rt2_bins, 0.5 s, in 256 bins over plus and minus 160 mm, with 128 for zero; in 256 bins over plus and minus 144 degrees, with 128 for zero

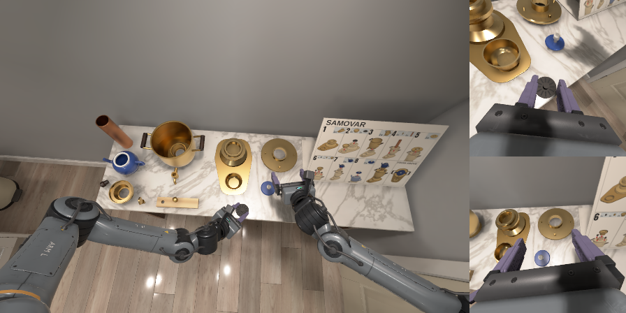R 445 -164 178, 75 15 -65, 20 -98 0, 92. L 327 -10 53, 54 -49 -68, -67 -74 0, 38. Base. Head 5 69. Camera 216 4 917, 36 3 -93, 8 -100 0

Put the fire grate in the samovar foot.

0 128 128 128 128 128 128 6 135 122 108 128 128 128 151 128 128 128 128 128
